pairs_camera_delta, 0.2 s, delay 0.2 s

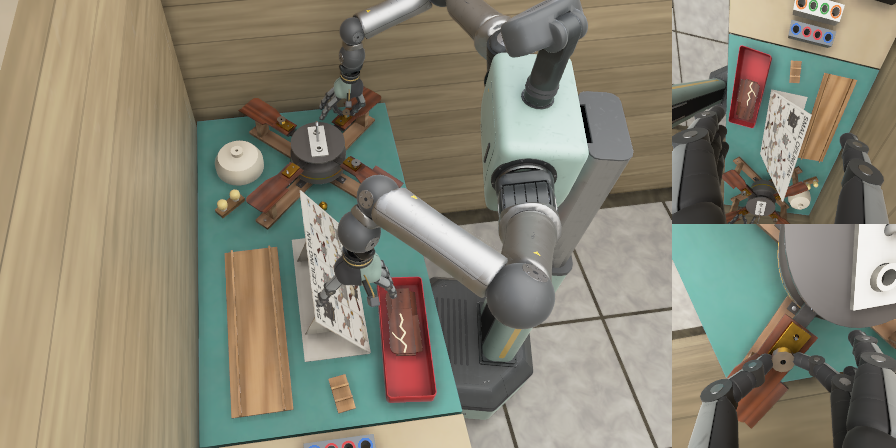R 33 -367 1951, -6 55 83, -100 1 -8, 20, tips 0 -21 145, 23 79 145, 0 17 146, -23 79 145. L 42 143 1256, 1 56 83, -97 22 -14, 126, tips 0 76 145, 23 -74 147, 0 -74 147, -23 -74 147. Base. Camera 1565, 0 -56 -83

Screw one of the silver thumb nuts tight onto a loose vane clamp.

R: position x=-1 y=+1 z=-1 rotation rx=+0.1 ry=+24.9 rz=+37.9 grip=-14 thumb thumb_x=+0 thumb_y=+3 thumb_z=-1 index index_x=+0 index_y=+0 index_z=+0 middle middle_x=+0 middle_y=-5 middle_z=-1 ring ring_x=+0 ring_y=+0 ring_z=+0 | L: position x=+0 y=+0 z=+0 | base forward=+0 left=+0 turn_left=+0.0
